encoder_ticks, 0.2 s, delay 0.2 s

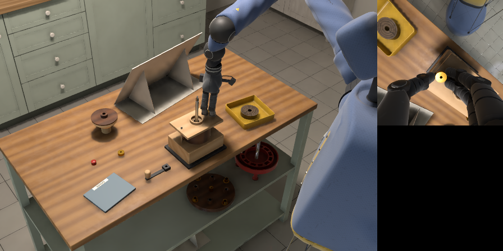R joints 124 40 -119 126 -70 17 69, 619 -190 1019, 0 0 -100, -23 97 0, 22, tips 0 -23 177, 15 21 177, -15 22 177. Torso joints 659. Camera 24 1093 2122, 36 -67 -64, -87 -49 1
3461,2498,690,3480,1251,2240,2838,22,0,-23,177,15,21,177,-15,22,177,659

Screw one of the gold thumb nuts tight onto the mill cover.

3478,2488,665,3480,1273,2242,2337,25,0,-25,177,15,23,178,-15,23,178,660
